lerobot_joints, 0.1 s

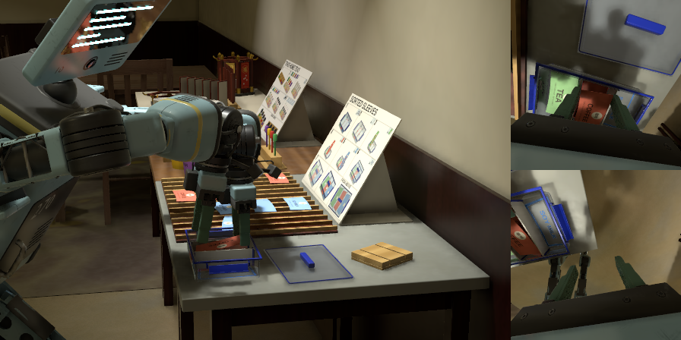R joints 144 30 -102 102 114 -93 48, 469 -138 136, -17 -9 -98, 35 -94 2, 68. L joints 120 23 -85 98 86 -93 98, 513 61 60, 3 -2 -100, 39 -92 3, 56. Torso joints 307. Base. Camera 807 -1562 625, -16 96 -25, 99 16 0
{"right_j1.pos": 143.8, "right_j2.pos": 30.4, "right_j3.pos": -102.4, "right_j4.pos": 101.7, "right_j5.pos": 114.1, "right_j6.pos": -93.1, "right_j7.pos": 48.2, "right_grip.pos": 62, "left_j1.pos": 120.1, "left_j2.pos": 22.9, "left_j3.pos": -84.5, "left_j4.pos": 98.3, "left_j5.pos": 86.1, "left_j6.pos": -92.8, "left_j7.pos": 98.1, "left_grip.pos": 51, "t1.pos": 306.6, "forward.pos": 0.0, "left.pos": 0.0, "turn_left.pos": 0.0}

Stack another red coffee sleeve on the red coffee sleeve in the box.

{"right_j1.pos": 143.8, "right_j2.pos": 30.4, "right_j3.pos": -102.4, "right_j4.pos": 101.7, "right_j5.pos": 114.1, "right_j6.pos": -93.1, "right_j7.pos": 48.2, "right_grip.pos": 62, "left_j1.pos": 120.1, "left_j2.pos": 22.9, "left_j3.pos": -84.5, "left_j4.pos": 98.2, "left_j5.pos": 86.0, "left_j6.pos": -92.8, "left_j7.pos": 98.1, "left_grip.pos": 62, "t1.pos": 306.6, "forward.pos": 0.1, "left.pos": 0.0, "turn_left.pos": 0.0}
